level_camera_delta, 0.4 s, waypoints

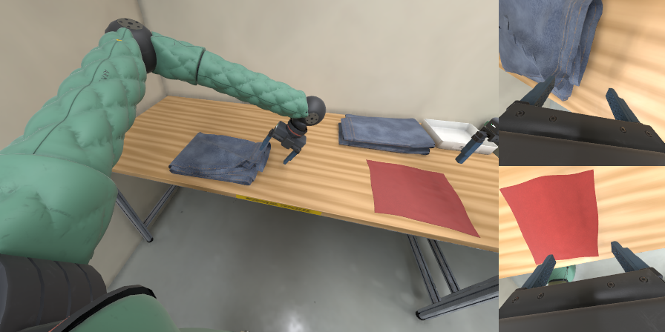R 664 355 403, 0 100 -1, 97 0 -25, 105. L 92 451 562, -44 89 11, 86 46 -22, 96. Base. Head 20 42. Camera 1337, 0 67 74, 100 1 0

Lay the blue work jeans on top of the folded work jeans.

R500500500 L497477516493500471514 B500500500 E502499
